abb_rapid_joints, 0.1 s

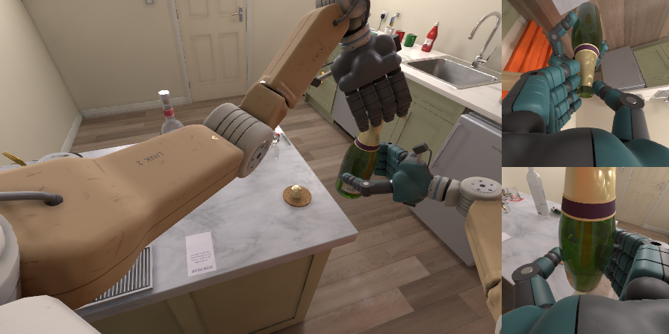R joints 49 9 42 86 -68 1, 731 14 171, 28 92 -26, 96 -28 6, 82, tips 0 -55 180, 43 52 184, 14 52 184, -14 52 184, -43 52 184. L joints 72 11 60 -138 104 52, 723 21 360, 23 -47 -85, 91 41 2, 20, tips 0 26 179, 43 -20 183, 14 -20 183, -14 -20 183, -43 -20 183. Torso joints 669. Camera 102 39 655, 66 35 -66, 47 -89 -1
T_ROB_R: MoveAbsJ [48.6,9.5,42.0,86.0,-67.6,1.0], vmax, fine, tool0;
T_ROB_R: g_MoveTo 81.8;
T_ROB_R: Set_thumb [0.0,-55.2,180.0];
T_ROB_R: Set_index [42.7,52.4,183.8];
T_ROB_R: Set_middle [14.2,52.4,183.8];
T_ROB_R: Set_ring [-14.2,52.4,183.8];
T_ROB_R: Set_little [-42.7,52.5,183.8];
T_ROB_L: MoveAbsJ [71.7,10.7,60.0,-138.3,103.5,52.4], vmax, fine, tool0;
T_ROB_L: g_MoveTo 20.2;
T_ROB_L: Set_thumb [0.0,25.6,179.3];
T_ROB_L: Set_index [42.7,-20.3,183.1];
T_ROB_L: Set_middle [14.2,-20.4,183.1];
T_ROB_L: Set_ring [-14.2,-20.4,183.1];
T_ROB_L: Set_little [-42.7,-20.3,183.1];
Set_torso [668.8];

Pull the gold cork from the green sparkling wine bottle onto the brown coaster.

T_ROB_R: MoveAbsJ [48.4,9.5,42.5,86.1,-67.6,1.4], vmax, fine, tool0;
T_ROB_R: g_MoveTo 67.3;
T_ROB_R: Set_thumb [0.0,-25.9,175.3];
T_ROB_R: Set_index [42.7,39.5,182.8];
T_ROB_R: Set_middle [14.2,38.5,182.8];
T_ROB_R: Set_ring [-14.2,39.5,182.8];
T_ROB_R: Set_little [-42.7,39.6,182.8];
T_ROB_L: MoveAbsJ [71.5,10.7,60.5,-138.2,103.5,52.6], vmax, fine, tool0;
T_ROB_L: g_MoveTo 5.6;
T_ROB_L: Set_thumb [0.0,2.1,169.9];
T_ROB_L: Set_index [42.7,-10.7,179.7];
T_ROB_L: Set_middle [14.2,-9.7,179.3];
T_ROB_L: Set_ring [-14.2,-9.7,179.3];
T_ROB_L: Set_little [-42.7,-10.7,179.7];
